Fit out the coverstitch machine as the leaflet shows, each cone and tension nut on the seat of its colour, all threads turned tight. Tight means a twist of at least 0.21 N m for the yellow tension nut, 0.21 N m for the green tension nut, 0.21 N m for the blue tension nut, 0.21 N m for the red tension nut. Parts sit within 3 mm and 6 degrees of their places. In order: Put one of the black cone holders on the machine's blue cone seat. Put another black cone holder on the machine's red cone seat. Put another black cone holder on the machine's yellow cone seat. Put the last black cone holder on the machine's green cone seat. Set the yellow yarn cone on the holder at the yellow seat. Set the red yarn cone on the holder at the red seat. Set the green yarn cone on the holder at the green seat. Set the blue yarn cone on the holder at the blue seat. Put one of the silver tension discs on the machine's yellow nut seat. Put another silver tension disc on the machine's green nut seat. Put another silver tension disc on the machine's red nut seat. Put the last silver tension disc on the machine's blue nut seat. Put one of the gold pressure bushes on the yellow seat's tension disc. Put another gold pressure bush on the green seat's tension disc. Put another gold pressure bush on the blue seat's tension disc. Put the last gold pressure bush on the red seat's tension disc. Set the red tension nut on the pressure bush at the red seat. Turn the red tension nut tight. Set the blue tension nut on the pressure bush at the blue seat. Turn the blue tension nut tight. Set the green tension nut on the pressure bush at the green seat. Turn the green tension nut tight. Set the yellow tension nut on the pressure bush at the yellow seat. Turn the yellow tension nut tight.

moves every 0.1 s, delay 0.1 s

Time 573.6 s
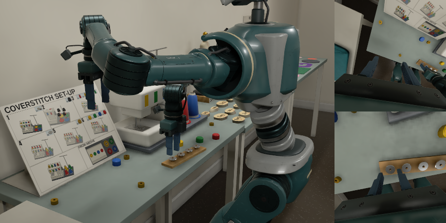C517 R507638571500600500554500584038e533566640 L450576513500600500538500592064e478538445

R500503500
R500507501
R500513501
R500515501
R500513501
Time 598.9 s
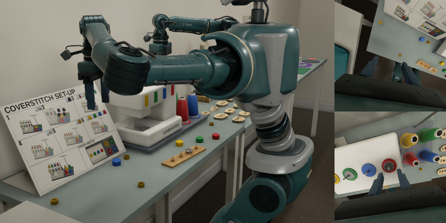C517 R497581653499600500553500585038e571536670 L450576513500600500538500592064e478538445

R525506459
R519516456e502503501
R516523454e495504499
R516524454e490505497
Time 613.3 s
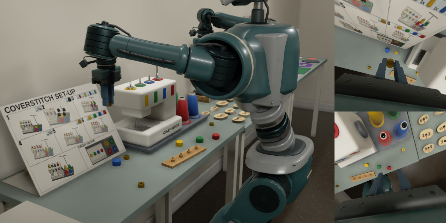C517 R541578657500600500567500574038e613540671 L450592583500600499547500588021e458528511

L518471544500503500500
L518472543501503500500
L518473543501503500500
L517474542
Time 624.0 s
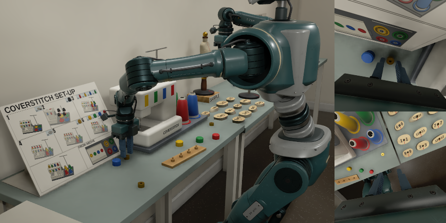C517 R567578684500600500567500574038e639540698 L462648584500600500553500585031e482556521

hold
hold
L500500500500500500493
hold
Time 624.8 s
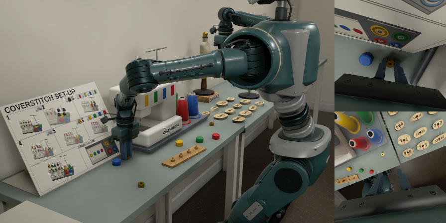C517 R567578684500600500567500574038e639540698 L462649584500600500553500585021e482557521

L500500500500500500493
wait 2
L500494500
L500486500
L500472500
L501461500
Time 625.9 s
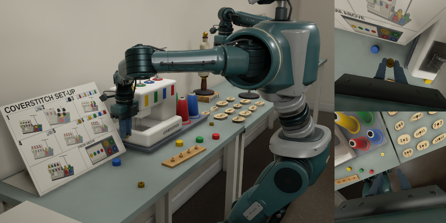C517 R567578684500600500567500574038e639540698 L462622584500600501553500585021e482543515

L501446501
L501447502
L501448507
L503451513499501500500e502477510
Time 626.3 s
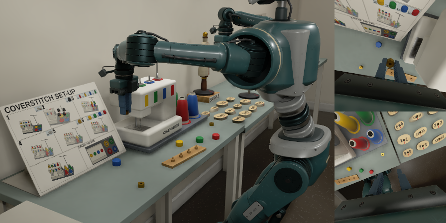C517 R567578684500600500567500574038e639540698 L462602585500600501553500585021e483537513

L505454523
L508460531
L510468539
L511476544
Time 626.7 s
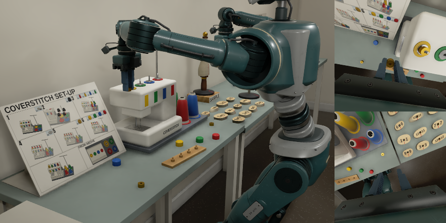C517 R567578684500600500567500574038e639540698 L465582598500600500554500584021e483527524

L512481549
L512485550500499501500
L512487550e511492549
L511489547e514494546
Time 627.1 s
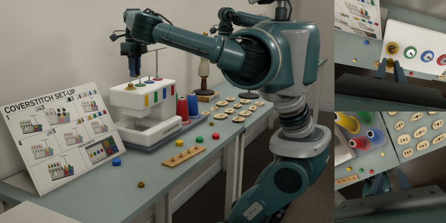C517 R567578684500600500567500574038e639540698 L470576616500600499553500585021e485524540

L509497538e512500538
L507507528e509505527
L503513514
L500513505
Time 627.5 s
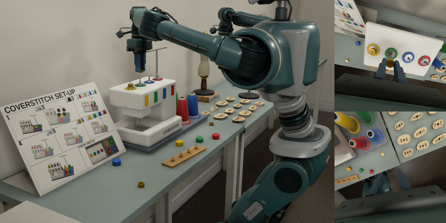C517 R567578684500600500567500574038e639540698 L474577631500600500553500585021e491524557

L499508500
hold
hold
L500500500
hold
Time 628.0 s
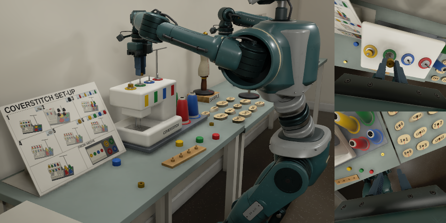C517 R567578684500600500567500574038e639540698 L474579631500600500553500585021e490525557

L500503499
L500505498
L500505498
L499504499
L499505500
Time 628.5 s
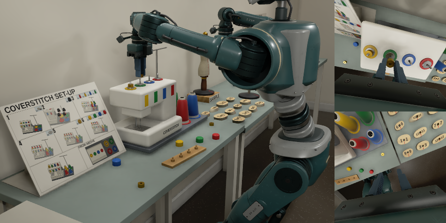C517 R567578684500600500567500574038e639540698 L474581630500600500553500585021e490526556

L498506501
L499506501
L501505500
L501503500
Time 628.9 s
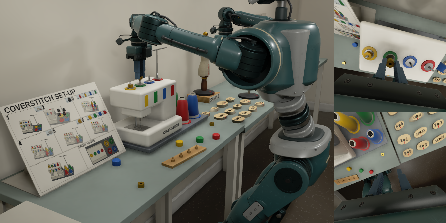C517 R567578684500600500567500574038e639540698 L474583631500600500553500585021e489528557

hold
hold
hold
hold
L500504500
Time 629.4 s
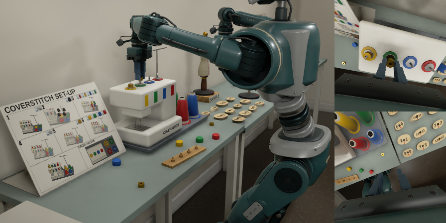C517 R567578684500600500567500574038e639540698 L474584631500600500553500585021e489528557

L500508500
L500510500
L500509500500500500510
L500505500500500500509
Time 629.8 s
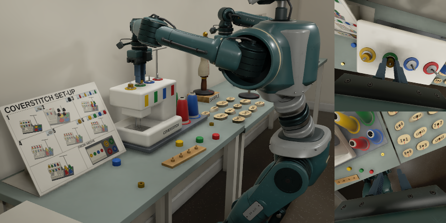C517 R567578684500600500567500574038e639540698 L474587631500600500553500585027e489529557

hold
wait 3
L500494500
L501486499500500500506
L505476497
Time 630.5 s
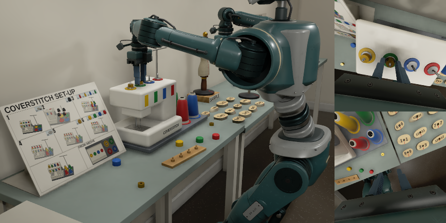C517 R567578684500600500567500574038e639540698 L474587631500600500553500585030e489529557

L510470493
L520470485
L527477475
L521498463e492490461
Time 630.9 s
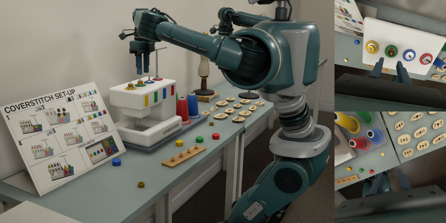C517 R567578684500600500567500574038e639540698 L480574626500600500553500585036e488522549

L511518455
L502531453
L499533454
L499534455
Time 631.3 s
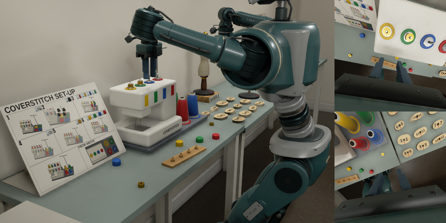C517 R567578684500600500567500574038e639540698 L483580610499600501553500585036e485523535

L499534454
L498533456500500499500
L498533455
L498533455
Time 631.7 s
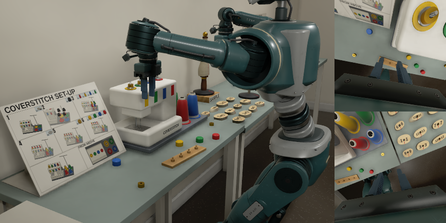C517 R567578684500600500567500574038e639540698 L482596589500600501553500585036e484532511

L498532456e509514461
L498533456e512513460
L498533456
L499532456500500499500
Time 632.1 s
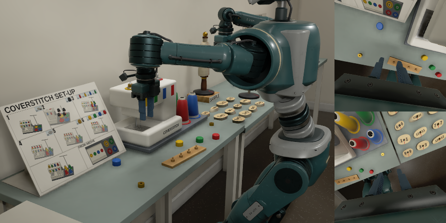C517 R567578684500600500567500574038e638541698 L481610570499600500553500585036e488539494

L498532456
L498533456
L498533457
L498533457
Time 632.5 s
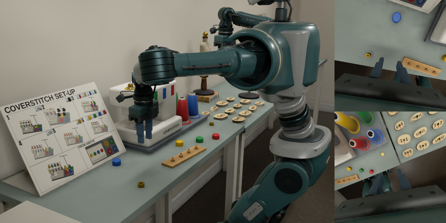C517 R567578684500600500567500574038e638540698 L480624551500600500553500585036e497545479

L497533457500500500500
L497530461
L498526468
L499521480e507501493
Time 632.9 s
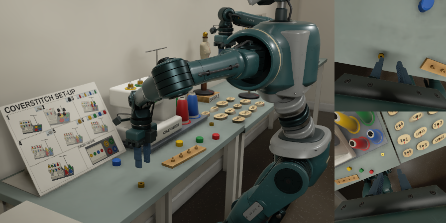C517 R567578684500600500567500574038e638540698 L479637533500600500554500584036e505549470

L499516491e500500500
L500509498e498499501
Le499499500
hold
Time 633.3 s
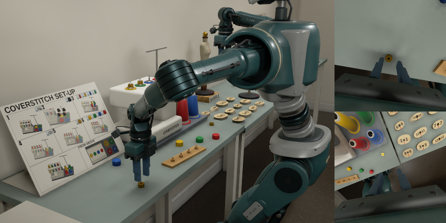C517 R567578684500600500567500574038e639540698 L479643529500600499554500584036e505549470

L499500501501500500500
L500500500
hold
L500501499500500500495
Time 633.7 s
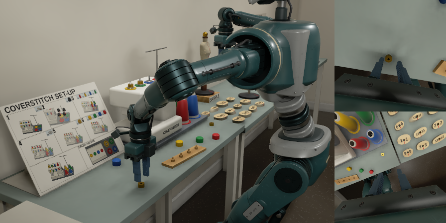C517 R567578684500600500567500574038e639540698 L479643529500600500554500584036e505549470

L498506498
L497512497
L498515497
L499514499
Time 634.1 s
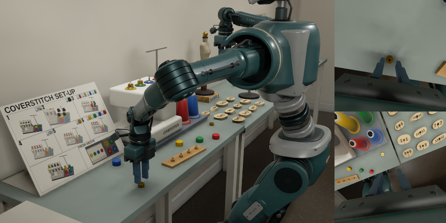C517 R567578684500600500567500574038e639540698 L478646529500600500554500584031e504549472

L500508500
hold
L500500500
L500500500500500500493
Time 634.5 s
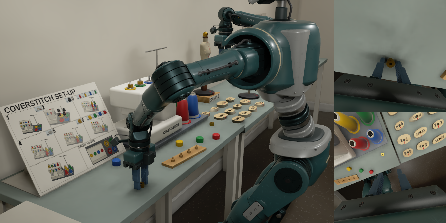C517 R567578684500600500567500574038e639540698 L478649528500600500554500584031e503550472

hold
L500500500500500500493
L500500500500500500493
hold
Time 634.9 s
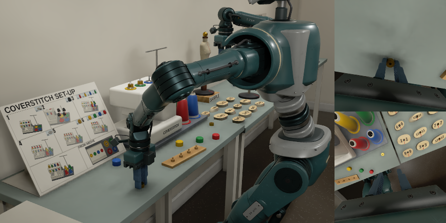C517 R567578684500600500567500574038e639540698 L478649528500600500554500584021e503550472

hold
L500500500500500500493
L500500500500500500504
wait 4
L500493501
L500486502
L500478509
L501472518
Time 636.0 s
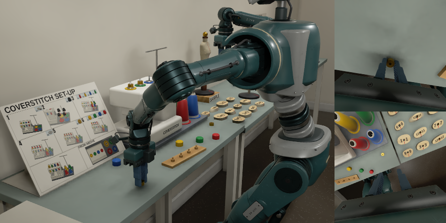C517 R567578684500600500567500574038e639540698 L478645529500600500554500584021e504549471

L501466530
L502464538499500500500
L501464540
L501463541
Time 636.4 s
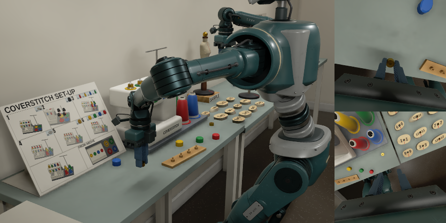C517 R567578684500600500567500574038e639540698 L478631542500600500553500584021e498547477

L502464541
L502464541
L501463541
L501463541
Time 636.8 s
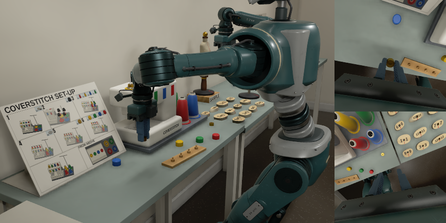C517 R567578684500600500567500574038e639540698 L479615560500600500553500585021e490542489

L501464541499501500500
L501464541
L500464541
L501464541
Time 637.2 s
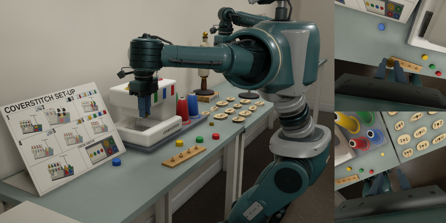C517 R567578684500600500567500574038e639540698 L480600578500600499554500584021e485535505

L501464542e495478539
L501464542500500501500e498477540
L501464543
L501467545
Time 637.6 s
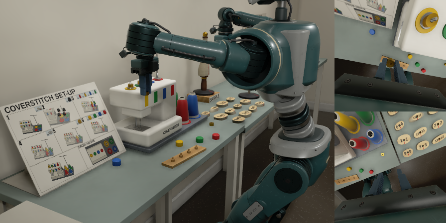C517 R567578684500600500567500574038e638540698 L481586593500600500554500584021e483529518

L501473548
L501478550
L501485552501500501500
L501491555
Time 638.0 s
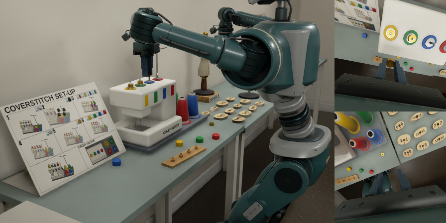C517 R567578684500600500567500574038e638540698 L482574613501600499554500584021e485523538

L501496555
L501500553
L500507543
L499513531
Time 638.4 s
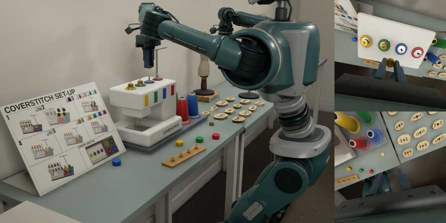C517 R567578684500600500567500574038e638540698 L483572638501600500554500584021e495525566

L499517516
L499516506
L499510500
hold
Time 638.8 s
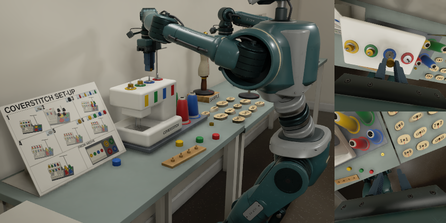C517 R567578684500600500567500574038e638540698 L483578645500600500554500584021e497528571

hold
L500500500
hold
L500502499
L501505498
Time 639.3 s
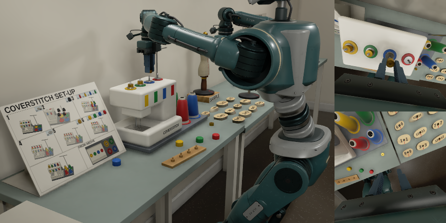C517 R567578684500600500567500574038e639540698 L483579644500600500554500584021e497528570

L500506499
L500505500
L499505500
L498506500
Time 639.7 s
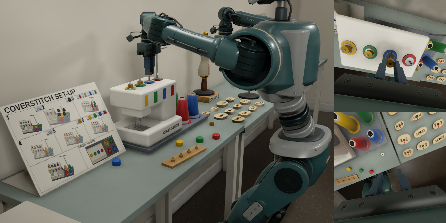C517 R567578684500600500567500574038e639540698 L483582644500600500554500584021e496529570

L499506500
L501505500
hold
hold
